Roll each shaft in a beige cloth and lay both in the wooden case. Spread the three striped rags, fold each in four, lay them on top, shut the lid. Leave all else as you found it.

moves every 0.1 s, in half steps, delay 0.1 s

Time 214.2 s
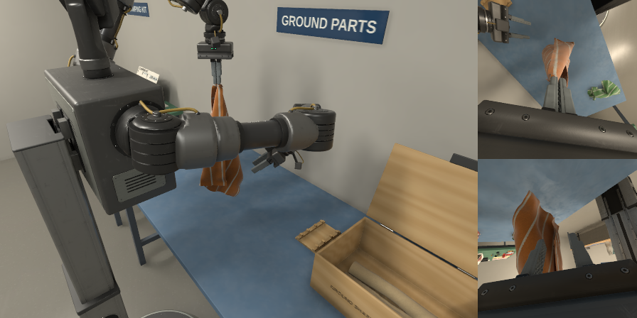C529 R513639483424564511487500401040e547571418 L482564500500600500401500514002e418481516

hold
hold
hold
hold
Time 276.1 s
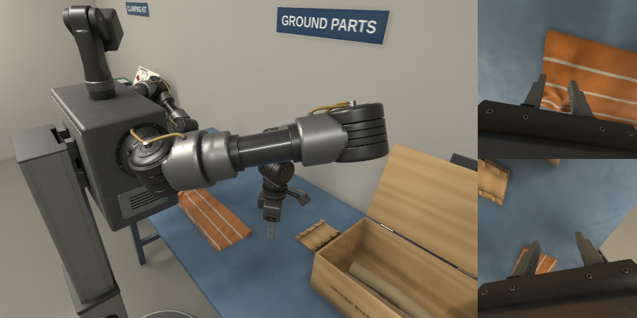C529 R525653416500600500478500403060e554553372 L439692529500600500560500420038e408590571

L500526500
L500520500
L500514500
L498508500
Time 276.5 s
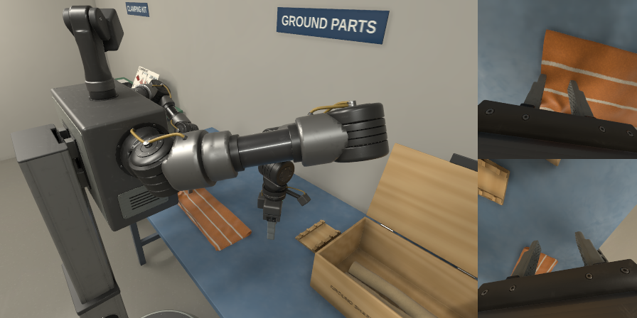C529 R525653416500600500478500403060e554553372 L440697529500600500560500420038e408594570

L498506500
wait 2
L500506498498500500495
L501506496498500500490
L503506494498500500490
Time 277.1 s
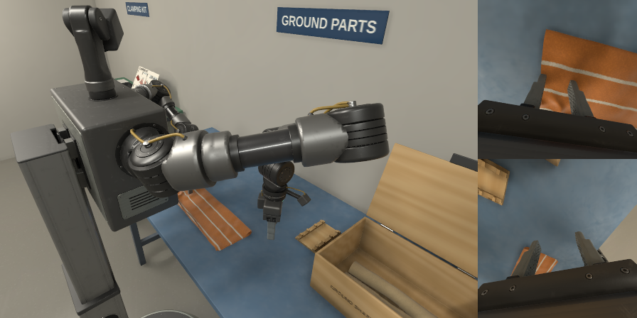C529 R525653415500600500478500403060e554553372 L440697529500600501560500420038e408594570

L503506494500500500490
L503506494
L503506494498498500492
L503506494
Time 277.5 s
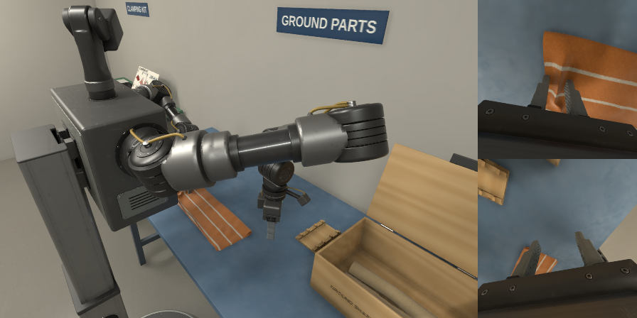C529 R525653415500600500478500403060e554553372 L440697528500600501560501420025e409594569

L503506494498500500496
L503506494
L503506494500500500495
L505506495
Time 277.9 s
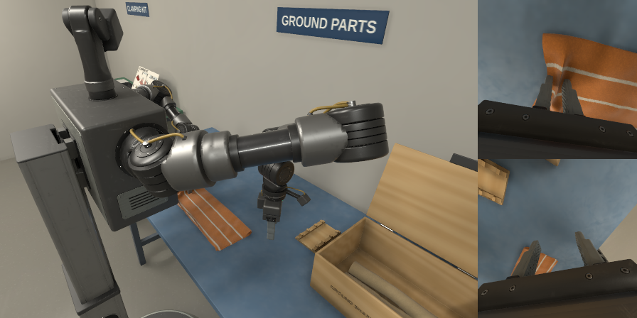C529 R525653416500600500478500403060e554553372 L441697527500600500560500420017e410595569

L505506495498500500494
L506506491498500500494
L506506489
L506506491
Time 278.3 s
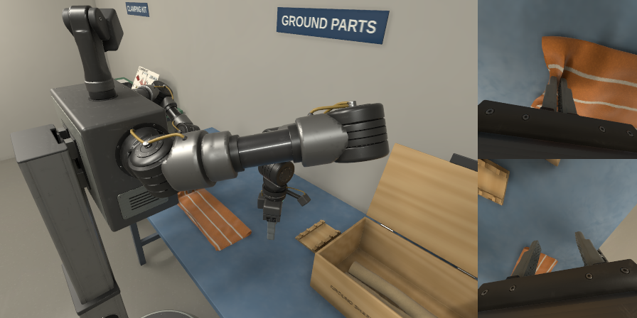C529 R525653415500600500478500403060e554553372 L441697526500600500560500420004e411595568

hold
hold
L500506500500500500495
hold
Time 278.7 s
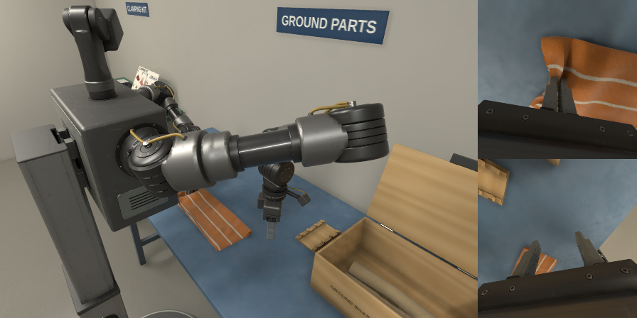C529 R525653415500600500478500403060e554553372 L442697525500600500560500420004e413595568

hold
L500506500
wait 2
L497498504
L495488505
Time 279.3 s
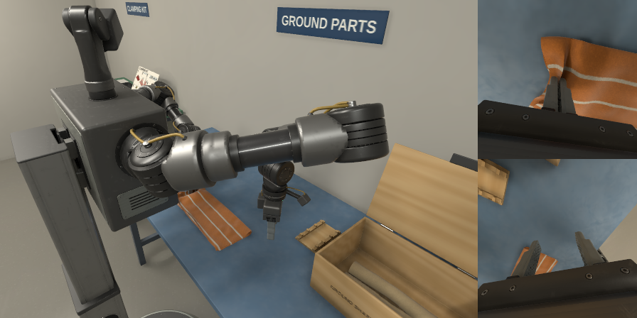C529 R525653415500600500478500403060e554553372 L442697525500600501560501420002e413595568

L494480509
L494476509e492476509
L492478509e490478508
L490480512e486478510
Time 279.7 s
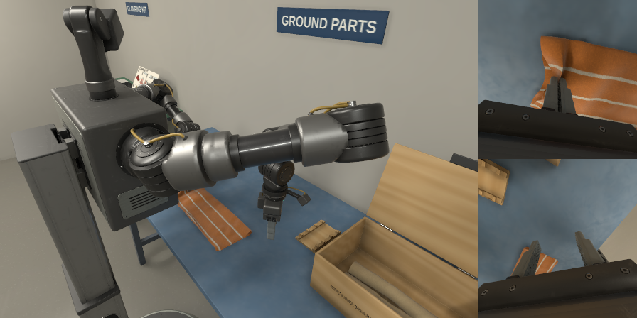C529 R525653416500600500478500403060e554553372 L441694527500600500560500420002e411593569

L485486518
L484490523
L484492523
L484492520
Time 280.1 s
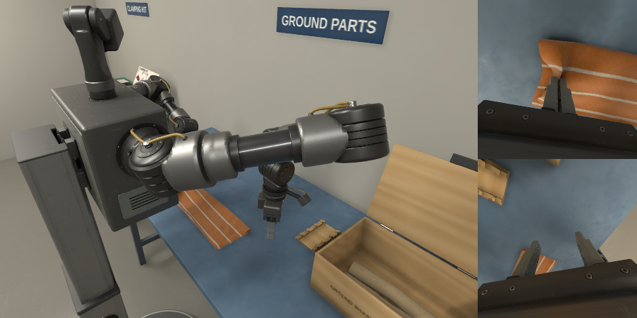C529 R525653416500600500478500403060e554553372 L439691530500600500560500420002e407589571

L490494512
L495498505
hold
hold
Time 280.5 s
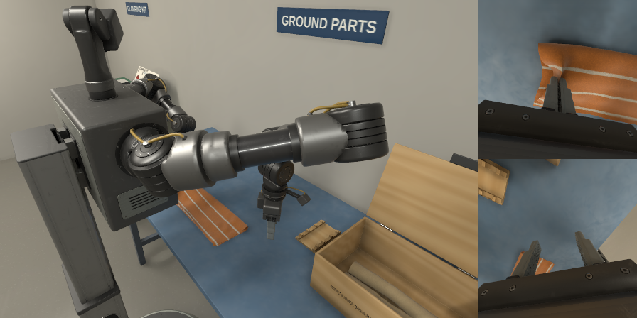C529 R525653416500600500478500403060e554553372 L437690533500600500560500420002e403588572

hold
hold
L503506492
L508510487
L513514484
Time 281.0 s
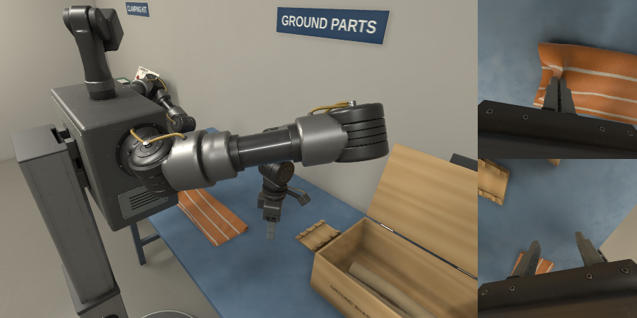C529 R525653416500600500478500403060e554553372 L437690532500600500560500420002e404588572

L513514484
L513514484
L511512486
L511514484
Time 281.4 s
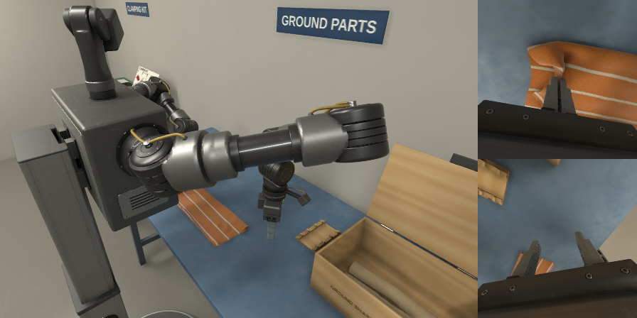C529 R525653416500600500478500403060e554553372 L439693529500600500560501420002e408591570

L511512486500500500514
L503506494
L497496506500500500532
L489490514
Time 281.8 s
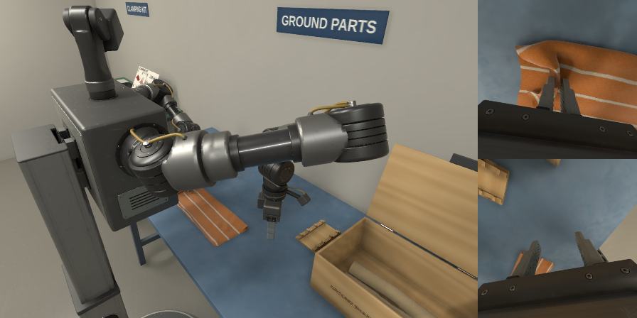C529 R525653416500600500478500403060e554553372 L441695527500600500560501420016e411593569

L487486518500500500522
L485488518
L487490516
L492494509
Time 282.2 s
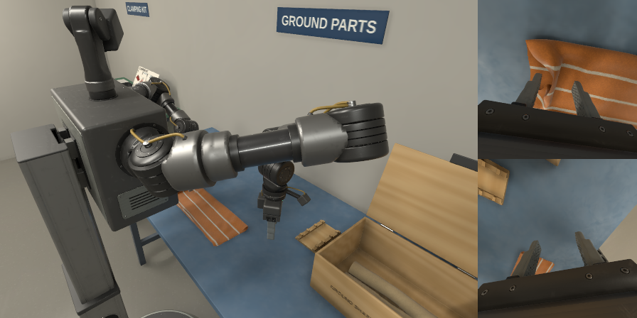C529 R525653416500600500478500403060e554553372 L439693530500600500560501420053e407591571

hold
hold
hold
L498498500500486498500
L496498497500470498497
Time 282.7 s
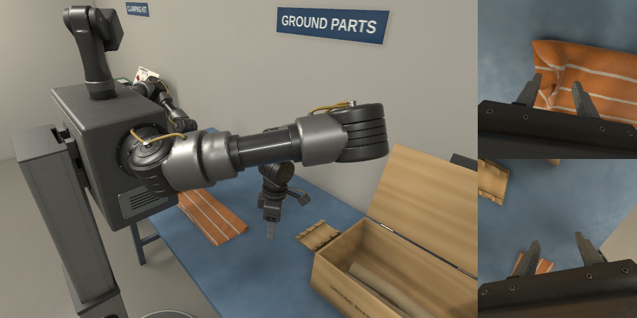C529 R525653416500600500478500403060e554553372 L438692531499600500560501420053e406590571

L495498495500460500500e498500502
L495498495500460500500
L497498495500462500500
L497498495500462500500
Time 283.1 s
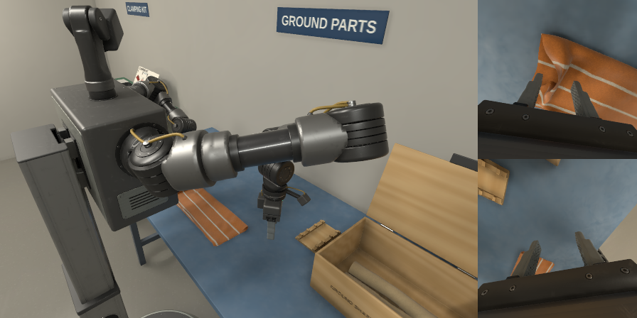C529 R525653416500600500478500403060e554553372 L437692530500600500577500436050e405590571

L495498495500462500500
L495498495500462500500
L495498495500462500497
L496498497500460500500e502496500
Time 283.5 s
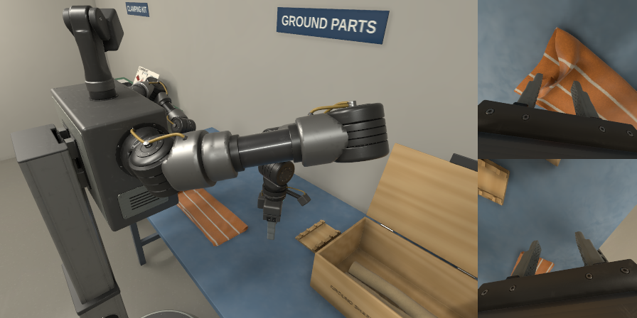C529 R525653416500600500478500403060e554553372 L436692529500600500591500459050e404591571

L496498497500460500500
L496500497500462500500
L497508495500472500500
L496518497500482500500
